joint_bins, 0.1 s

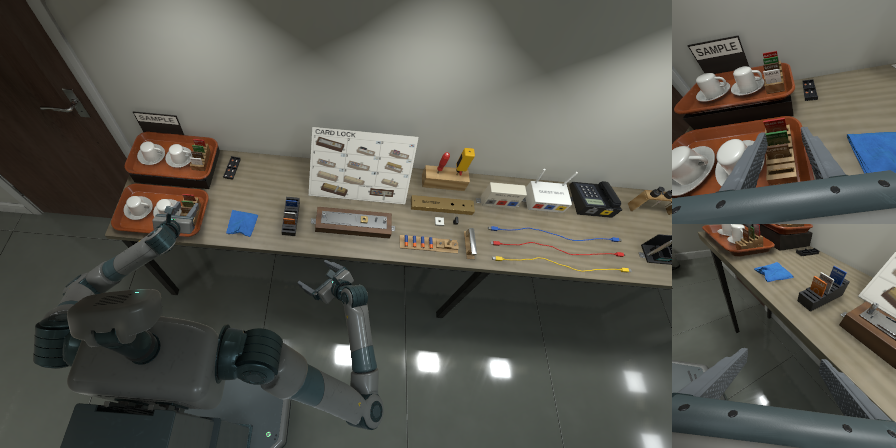R joints -20 43 21 129 -105 69 -32, 449 -347 46, 52 54 -66, 72 -69 0, 118. L joints 32 29 -46 127 -2 -90 -128, 655 164 112, 85 2 -53, 1 -100 -3, 57. Torso joints 701. Base. Camera -106 -382 1427, 49 -2 -87, 7 -100 6

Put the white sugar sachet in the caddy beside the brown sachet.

128 128 128 128 128 128 128 236 134 117 124 125 124 120 127 113 128 128 128 128
